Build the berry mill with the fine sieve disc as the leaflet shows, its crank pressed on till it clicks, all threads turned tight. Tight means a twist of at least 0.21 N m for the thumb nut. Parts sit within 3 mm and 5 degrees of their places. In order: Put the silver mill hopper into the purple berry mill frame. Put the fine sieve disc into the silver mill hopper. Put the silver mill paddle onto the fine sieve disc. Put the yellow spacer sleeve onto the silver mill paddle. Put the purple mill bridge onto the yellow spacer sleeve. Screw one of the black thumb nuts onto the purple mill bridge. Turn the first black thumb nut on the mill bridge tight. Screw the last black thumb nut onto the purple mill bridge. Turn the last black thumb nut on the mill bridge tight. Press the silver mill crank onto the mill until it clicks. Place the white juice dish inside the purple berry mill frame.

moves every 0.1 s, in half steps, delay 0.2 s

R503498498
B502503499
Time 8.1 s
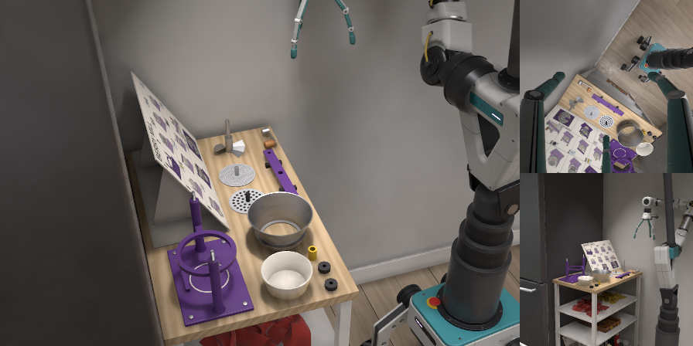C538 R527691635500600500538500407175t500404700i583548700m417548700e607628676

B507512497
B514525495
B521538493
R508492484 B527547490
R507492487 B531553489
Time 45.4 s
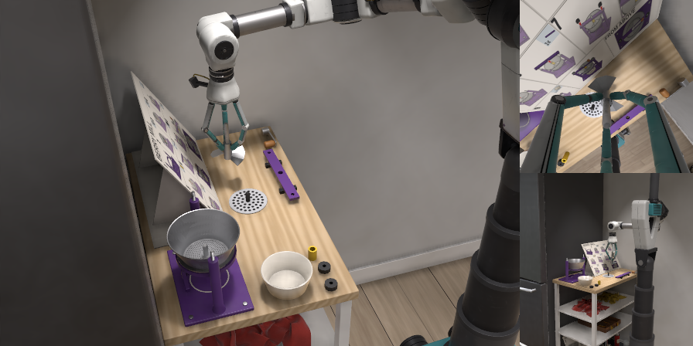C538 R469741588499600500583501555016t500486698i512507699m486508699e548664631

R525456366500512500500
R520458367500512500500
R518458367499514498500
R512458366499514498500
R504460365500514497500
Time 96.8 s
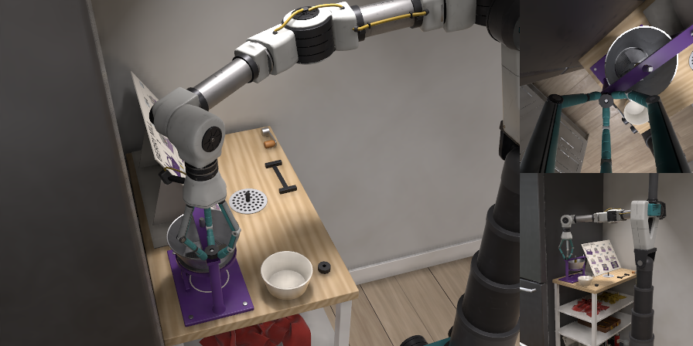C538 R465729482500600500594500533023t500482698i515509699m484509699e519647554

R504496499502640499500
R504496499500640500500
R504496499500642500500
R504496499500642500500
R503496500500640500500
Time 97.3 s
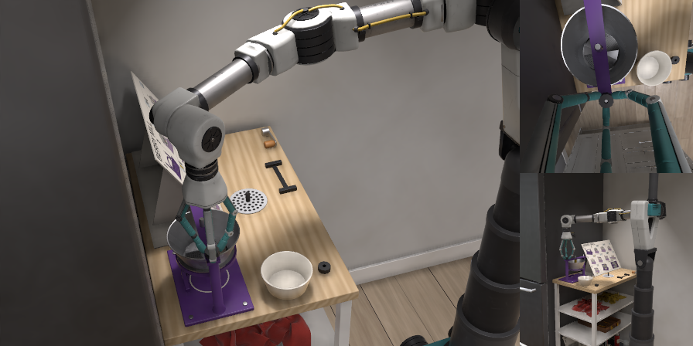C538 R465729482500600500583500444023t500482698i515509699m484509699e519647554

R502496499500640500500
R502496499500640500500
R504496499500642500500
R503496500500634500500
R503496500500594500500
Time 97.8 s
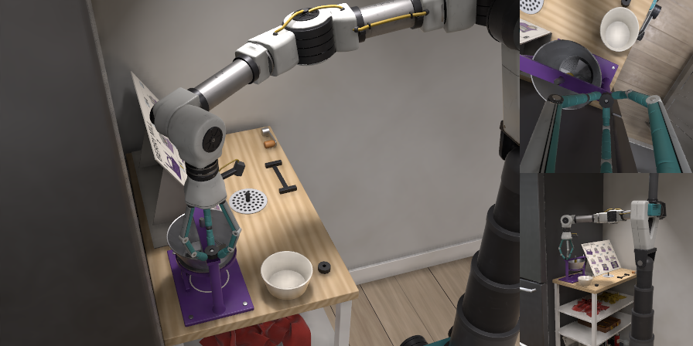C538 R465729482500600500495500400023t500482698i515509699m484509699e519648553

R503496500500550500500
hold
hold
hold
Rt500509497i487493495m513492495
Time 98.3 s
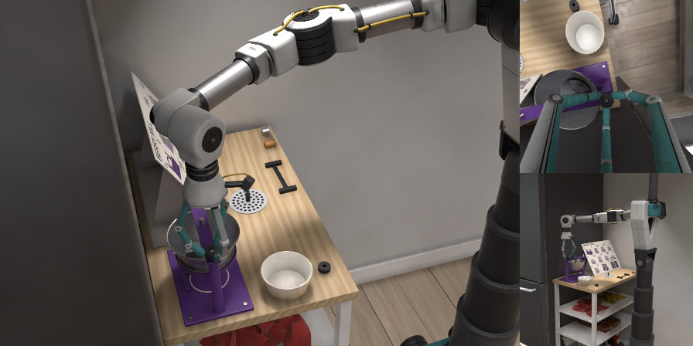C538 R465729482500600500454500411024t500482698i516509699m484509699e520648553

Rt500503499i495498499m504497499
Rt500499500i501500500m499500500
R504496499500490500500t500499500i501500500m499501500
R504498499500450500500t500498500i501501500m498501500
R504498499500404500500t500498500i501501500m498501500
R503498498500370500500t500497500i502501500m498501500
R503498498500354500500t500499500
R503496498500350500500t500499500i502501500m499501500
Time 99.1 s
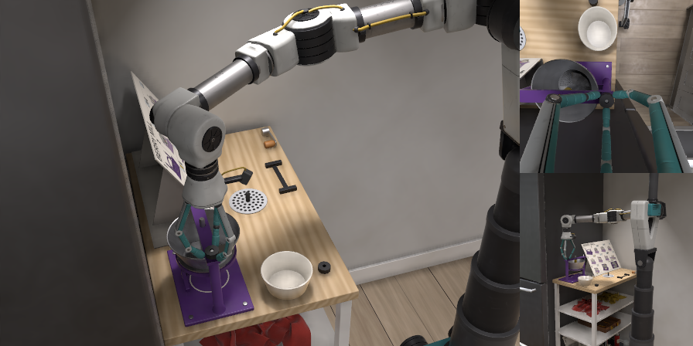C538 R465729482500600500507500400031t500478698i519511699m481511699e519648553

R504496499501348502500t500498501i502501500m498501500
R504496499501348502500i502501500
R504498499500348500500
R502498499500350500500t500499500
R502498499500350500500
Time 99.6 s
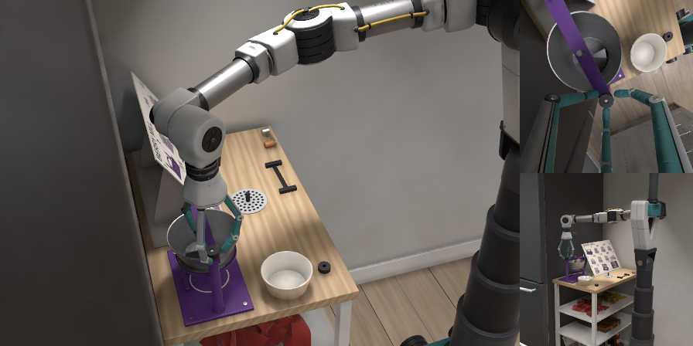C538 R466729482500600500593500463036t500476699i521512699m479512699e519647553

R503498498498350501500
R504496499500348500500
R504496499500348500500
R504496499500348500500
R504498499500350500500
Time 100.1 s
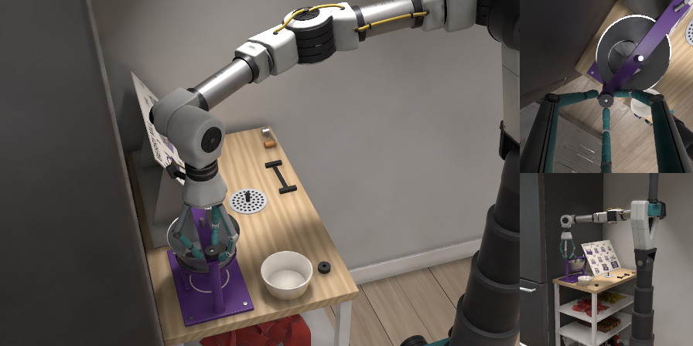C538 R465729482500600500582500558037t500475699i521512699m479512699e519647553

R504498499498350501500
R503498500498350501500
R503498500500348500500
R503498500500348500500
R503498498500348500500
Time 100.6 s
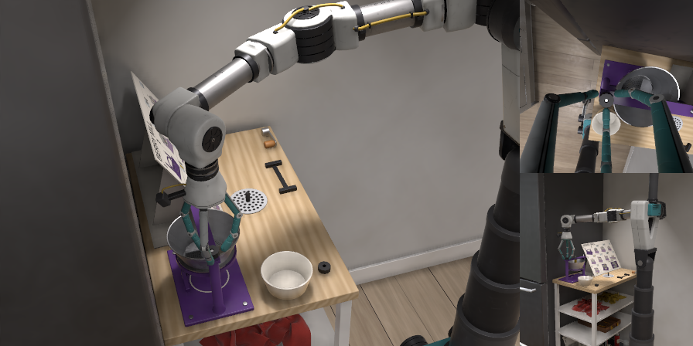C538 R465729482500600500474500597037t500475699i521512699m479512699e519647553

R503498498500350500500
R504496499500350500500
R504496499500350500500
R504496499500348500500
R503498500500348500500
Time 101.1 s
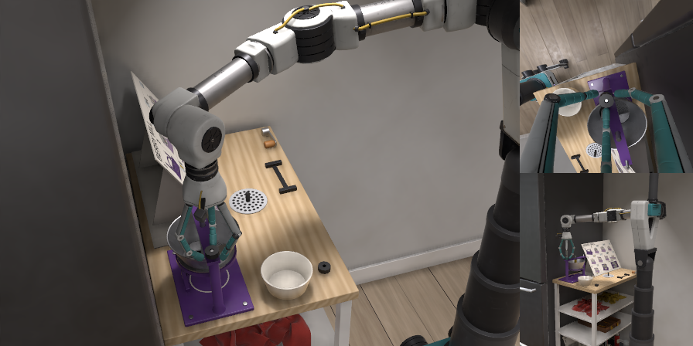C538 R466729482500600500402500520037t500475699i521512699m479512699e519646553

R503498500500356500500
R502498499500398500500
R503498498500446500500
hold
hold
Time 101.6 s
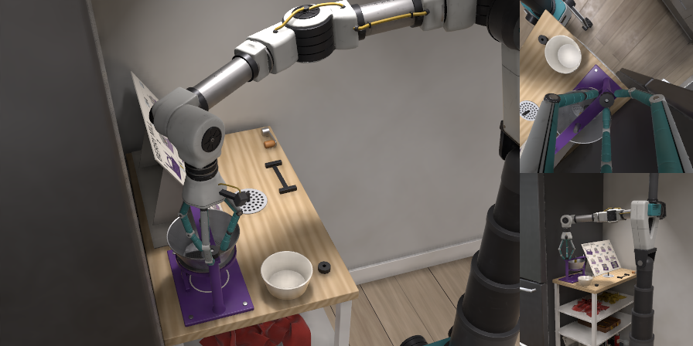C538 R465729482500600500416500446037t500475699i521512699m479512699e519646553

hold
Rt500502500i498499500m502499500
Rt500505500i496498500m504498500
hold
R504496499500510500500t500505500i496498500m504498500
R504496499500546500500t500501500i498499500m501499500
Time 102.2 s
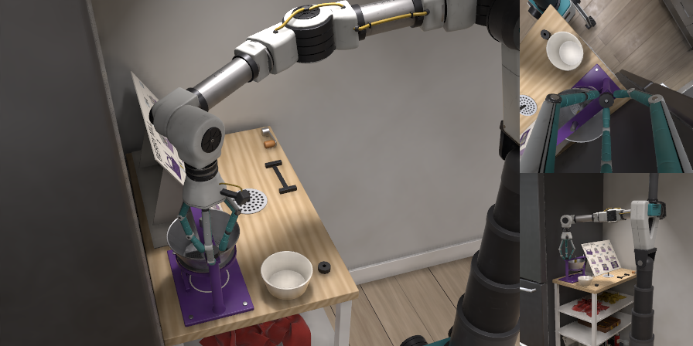C538 R465729482500600500417500445028t500480699i518511699m482510699e519646553

R503496500500590500500t500506498i492495497m508495497
R503498500500622500500t500511496i485491494m515491494
R503498500501636502500t500515495i481490493m518488493
R503496500501640502500i481491493
R504496499501640502500
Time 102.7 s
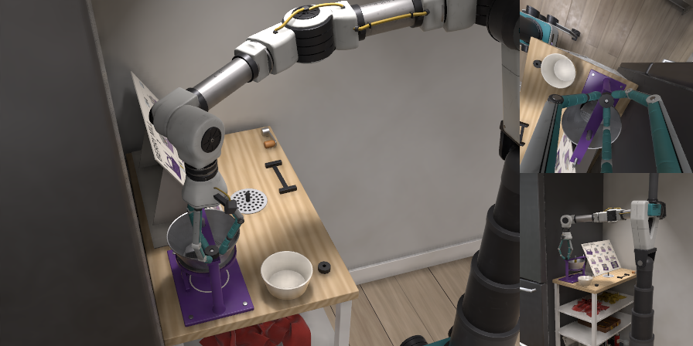C538 R465729482501600500400501503024t500482699i517508699m485510698e519646553

R503496500500640500500i481492493m515488494
R503496500500640500500
R503496500500640500500
R504496499501640502500
R504496499501640502500
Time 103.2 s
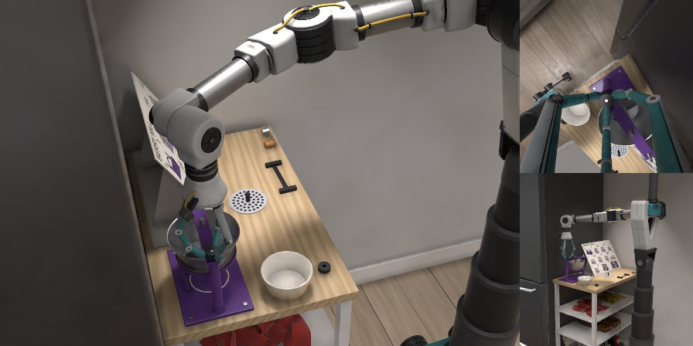C538 R465729482501600500460500592023t500482699i516509699m484509699e519646553

R504496499501642502500
R503496500500642500500
R503496500500642500500
R504496499500640500500
R504496499500640500500m517490494
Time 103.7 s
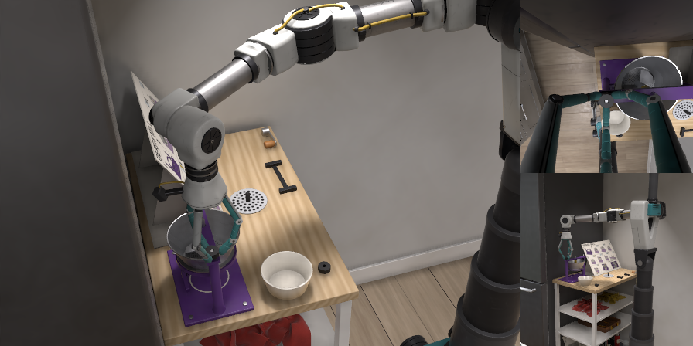C538 R465729482501600500558500581023t500482699i515509698m484509699e519647553

R504496499501640502500
R504496499501640502500
R504496499500640500500
R504498499500640500500
R504498499500642500500
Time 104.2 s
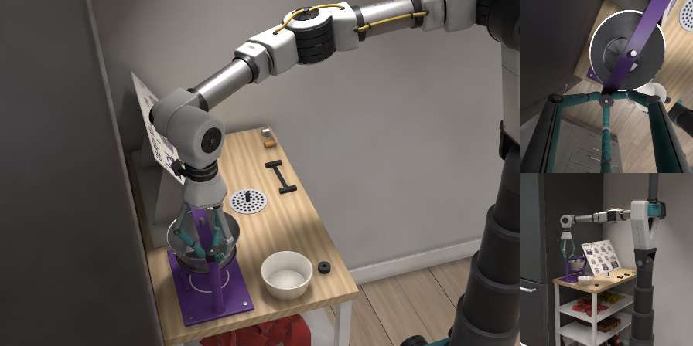C538 R465729482500600500600500492023t500482699i515509699m484509699e519647553

R504496499500642500500
R504496499500642500500t500513496i483491494m518489493
R504496499500640500500
R504498499500640500500
R504498499500640500500
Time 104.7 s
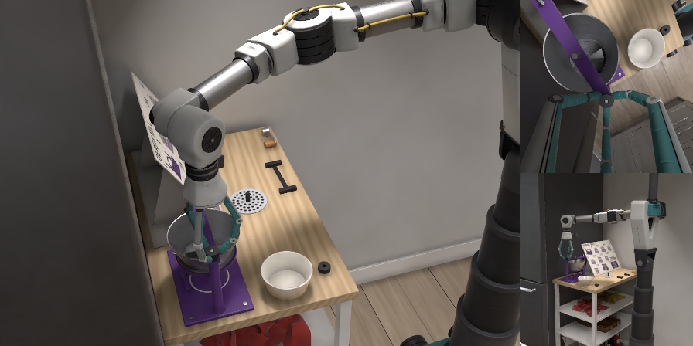C538 R465729482500600500544500410023t500482699i515509699m484509699e519648553

R504496499500640500500
R503496498500634500500
R503496498500596500500
hold
hold
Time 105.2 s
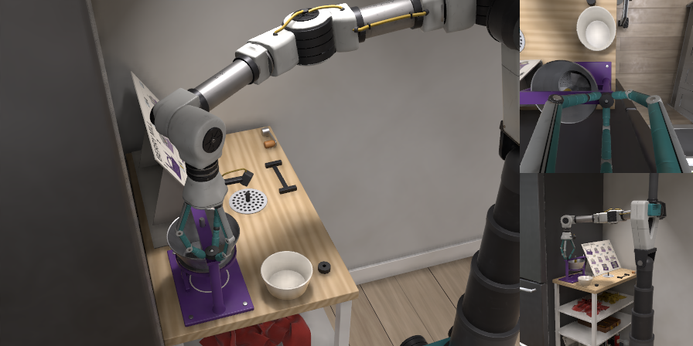C538 R465729482500600500457500410023t500482699i515509699m484509699e520648553

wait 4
Rt500507498i491496497m509495497
Rt500501500i500500501m500500501
Rt500499500i501500500m499500500
R503498500500490500500t500498500i501501500m499501500
R503498500500450500500i501501499m499501499
R503498500500404500500t500498500i502501500m498501500
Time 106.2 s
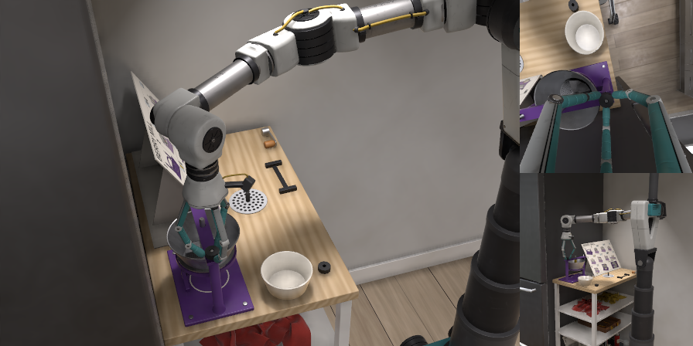C538 R465729482500600500455500411028t500480699i517510699m482510699e520648553

R503498500500370500500t500498500i502501500m498501500
R504498499501354502500t500497500i503501500m498501500
R503498498501350502500m498501500
R503498498501348502500t500498500i502501500
R503496500500350500500m499501500
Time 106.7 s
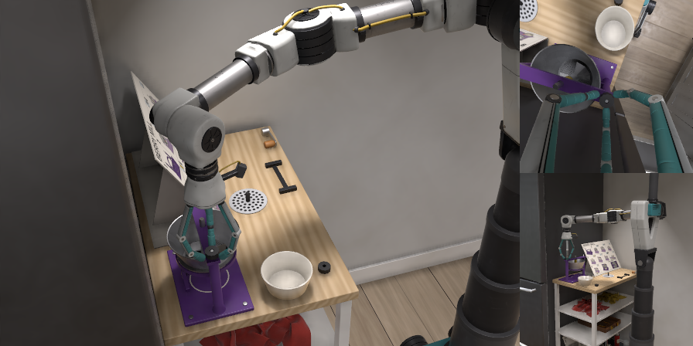C538 R465729482500600500529500404033t500477699i520511699m480511699e519648553

R504496499500348500500
R503496500500348500500
R504498499501348502500
R503498498501350502500
R503498498500350500500
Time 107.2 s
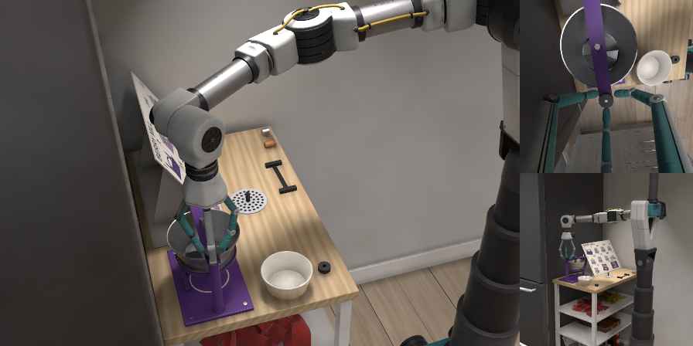C538 R465729482500600500599500483036t500476699i521512699m479512699e519647553

R504496499500348500500
R504498499500348500500
R504498499500348500500
R503498500500350500500
R503498500500348500500
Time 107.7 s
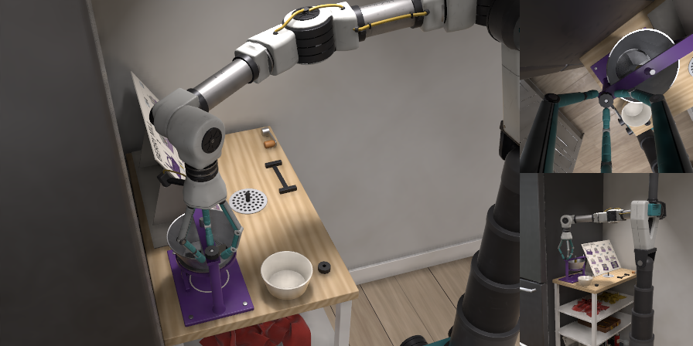C538 R465729482500600500559500581036t500476699i521512699m479512699e519647553

R503498500500348500500
R504498499500348500500
R504496499500350500500
R503496498500350500500
R502496499500348500500
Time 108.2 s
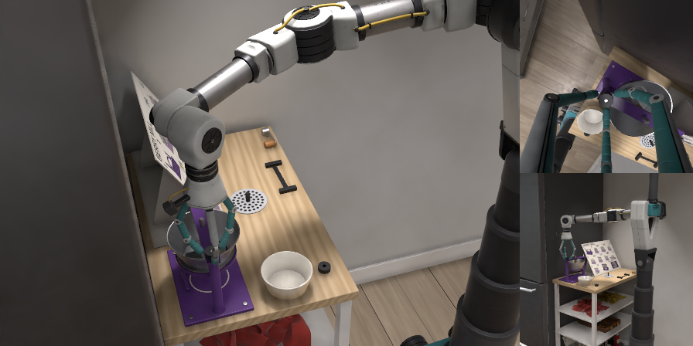C538 R465729482500600500444500583036t500476699i521512699m479512699e519646553

R503498500500348500500
R504498499500348500500
R504498499500348500500
R504498499500358500500
R504498499500398500500
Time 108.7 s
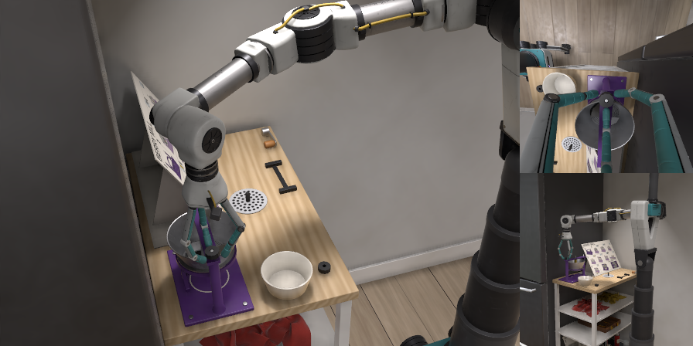C538 R465729482500600500401500486036t500476699i521512699m479512699e519646553

R503498498500446500500
hold
hold
R504496499
hold
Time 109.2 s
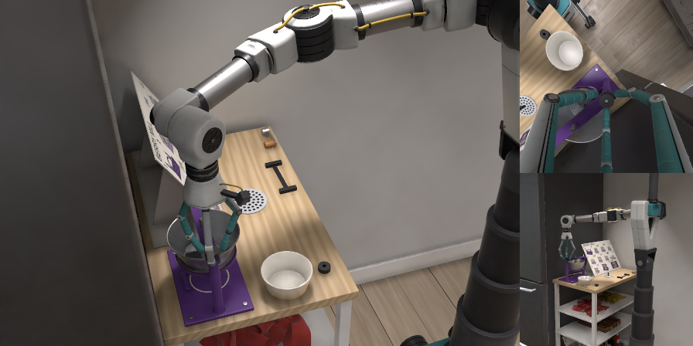C538 R465729482500600500417500444036t500476699i521512699m479512699e519646553

hold
Rt500504500i497498500m504498500
hold
Ri497498500
R503498500500508500500t500504501i497498501m503498501
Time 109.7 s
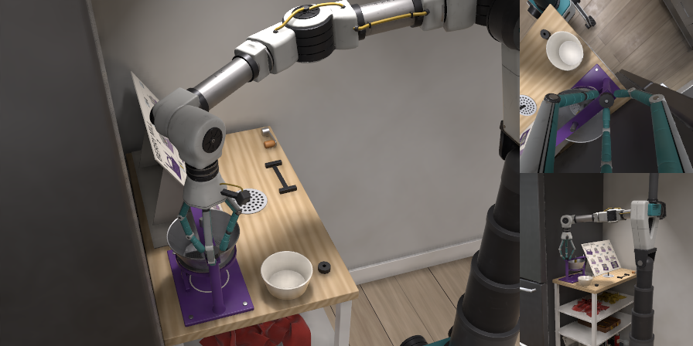C538 R465729482500600500417500444029t500479699i519511699m482511699e519646553

R503498500500546500500t500500501i499500500m501499500
R503498500500590500500t500504499i494497498m506496498
R504498499500622500500t500509496i487493495m513492495
R503498498500636500500t500514495i481490493m518489493
R503496498500640500500
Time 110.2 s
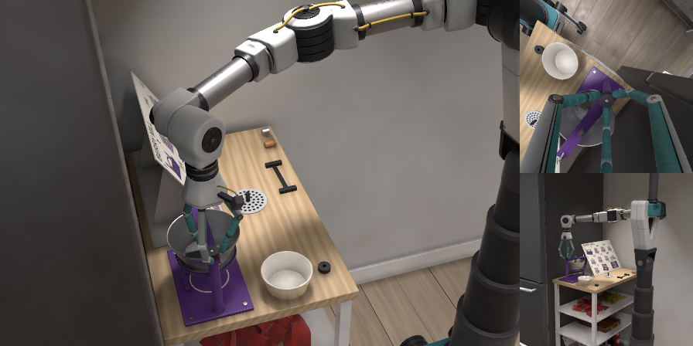C538 R465729482500600500400500492024t500482699i517508699m485510699e519646553

R503496498500640500500t500512496
R504496499500640500500
R503496500500640500500i482492493
R503496500500640500500
R503496500501640502500
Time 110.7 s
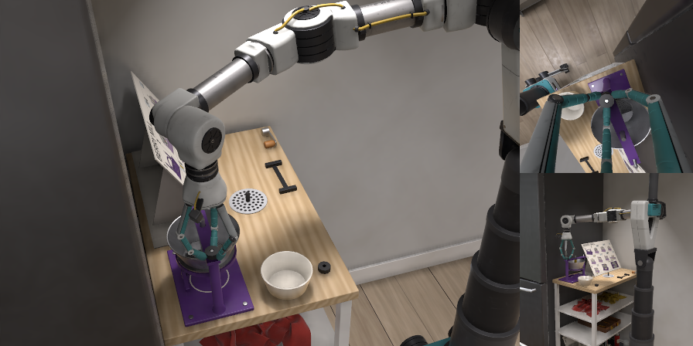C538 R466729482500600500434500575023t500482698i517508699m485510699e519646553

R503496500501642502500
R503496500501642502500
R503496500500642500500
R503496500500640500500
R503496500500640500500i482493494m516489493
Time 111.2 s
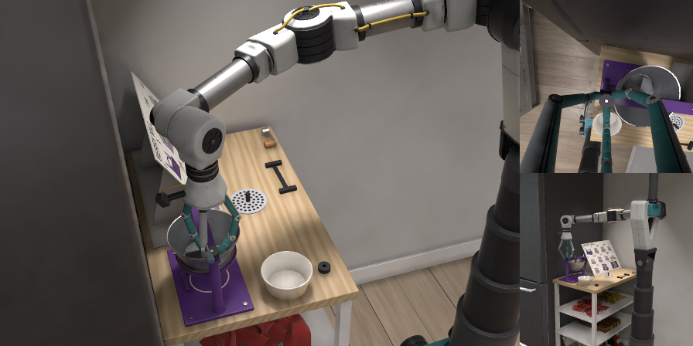C538 R465729482500600500540500592023t500482698i516508698m485509699e519647553

R503496500500640500500
R503496500500640500500
R503496500500640500500
R504496499500640500500
R504496499500642500500
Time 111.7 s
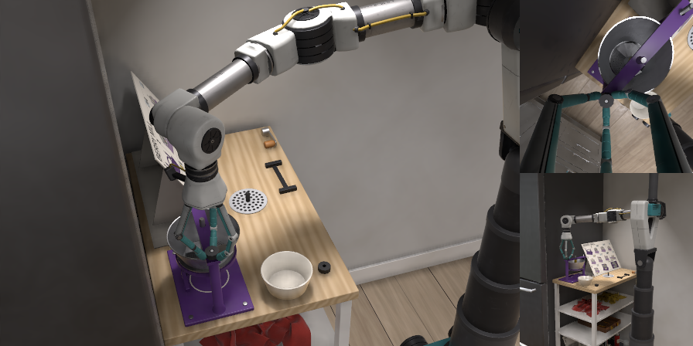C538 R465729482500600500599500513023t500482698i516509698m484509699e519647553

R504496499500642500500
R504494499500640500500
R504494499502640499500
R504494499502640499500
R504496499500640500500
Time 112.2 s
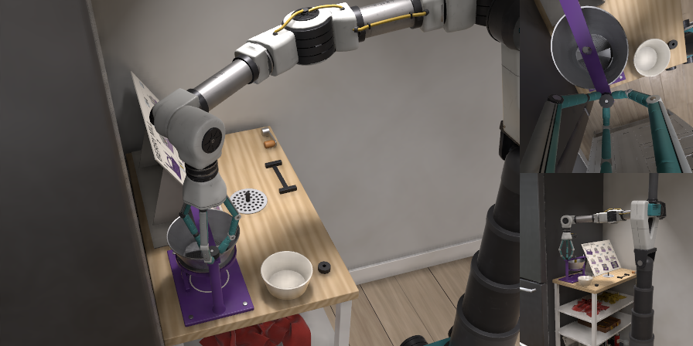C538 R465729482500600500570500428023t500482698i516509698m484509699e519648553

R504496499501640502500
R504494499501640502500
R504494499500634500500
R504494499500596500500
hold
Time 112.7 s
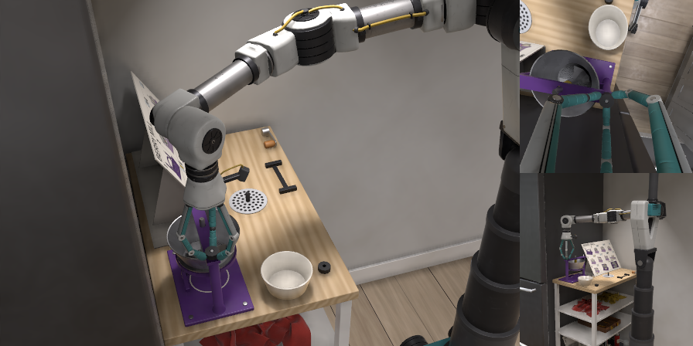C538 R465729482500600500475500403023t500482698i516509699m485509699e520648553

hold
R504494499500504500500
hold
hold
Rt500511497i482491493m518490493
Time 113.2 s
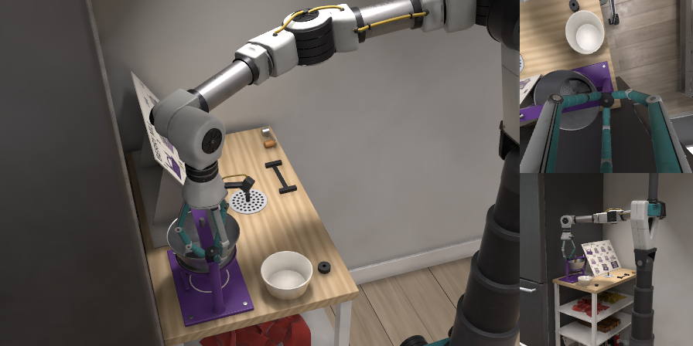C538 R465729482500600500454500411023t500482698i516509699m485509699e520648553

hold
hold
R504492499
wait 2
Rt500505498i491495497m509495497
Rt500501500i500500501m500500501
R504492499500498500500t500499500i501501500m499500500
R504494499500490500500t500499500i501501500m499501500
R504496499500452500500t500498500i501501499m499501499
R504498499500406500500t500497500i502501500m498501500
R503498500500372500500m498501500
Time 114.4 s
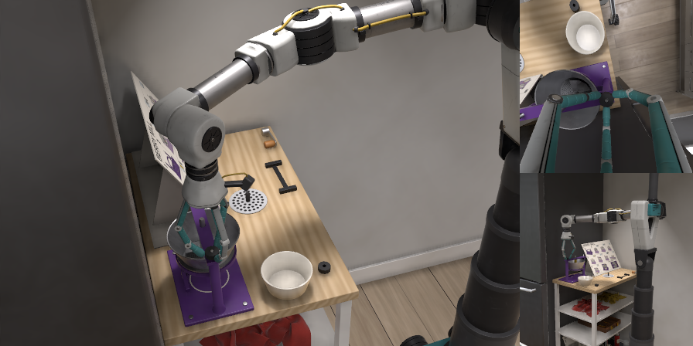C538 R465729482500600500457500410028t500480699i518510699m483510700e519648553

R503498500500358500500m498501500
R503498500501354502500t500498500i501501500m498501500
R504498499501352502500i502501500
R504498499500352500500i502501500
R502498499500352500500i501501500m499500500
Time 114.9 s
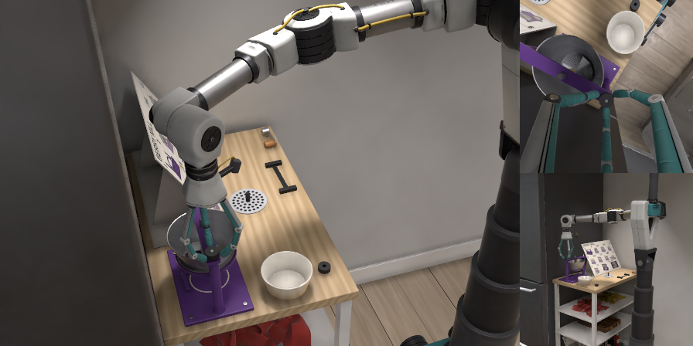C538 R466729482500600500547500412034t500477699i520511699m480512699e519647553

R502498499500352500500t500499500
R503496498498350501500t500499501
R504496499500352500500
R504496499500352500500
R504498499500352500500
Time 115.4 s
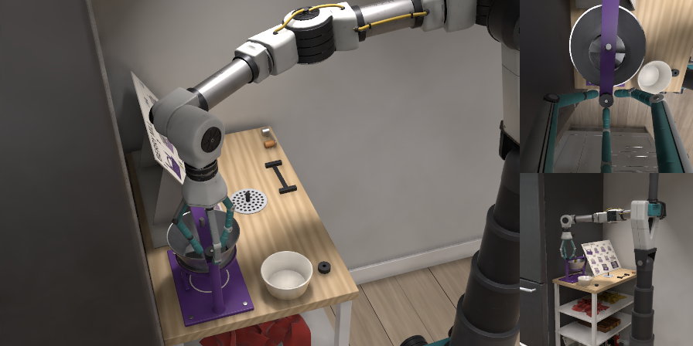C538 R465729482500600500599500512037t500475700i521512699m479512699e519647553

R503498498500352500500
R504498499500352500500
R504498499498352501500
R504498499498352501500
R503498500500352500500
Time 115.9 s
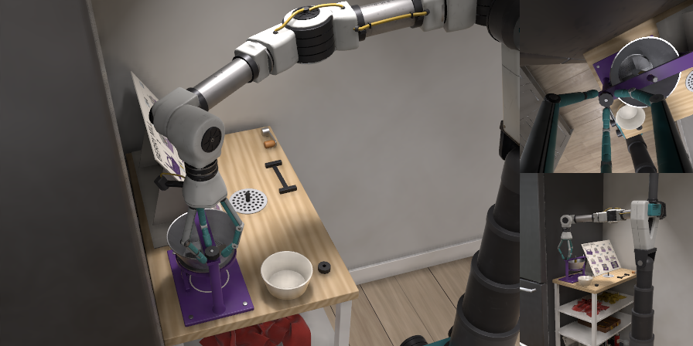C538 R466729482500600500535500594037t500475700i521512699m479512699e519646553

R503498500500352500500
R503496500500352500500
R504496499500352500500
R503496500500352500500
R503498498500352500500
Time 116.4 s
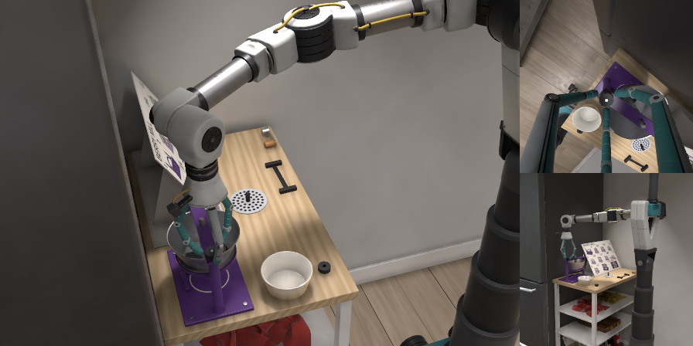C538 R465729482500600500434500575037t500475700i521512699m479512699e519646553

R503498498500360500500
R503498498500400500500
R504496499500446500500
hold
hold
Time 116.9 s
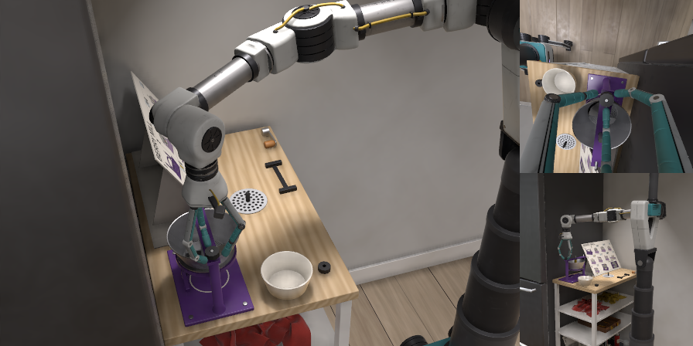C538 R465729482500600500400500498037t500475700i521512699m479512699e519646553

hold
hold
hold
R502500499
R502502499
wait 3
